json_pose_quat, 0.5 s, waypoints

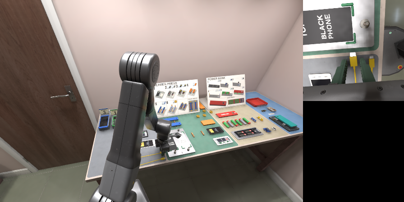R 237 -330 818, 0 0 -100, -94 33 0, 27. Base. Camera -94 -48 1516, 70 -43 -58, -52 -85 0
{"arm": {"position": [0.237, -0.330, 0.818], "rotation": [0.000, -0.579, 0.815, 0.001], "gripper": 0.027}, "base": [0.000, 0.000, 0.000]}

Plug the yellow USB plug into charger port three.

{"arm": {"position": [0.236, -0.330, 0.812], "rotation": [0.001, -0.579, 0.815, 0.000], "gripper": 0.000}}
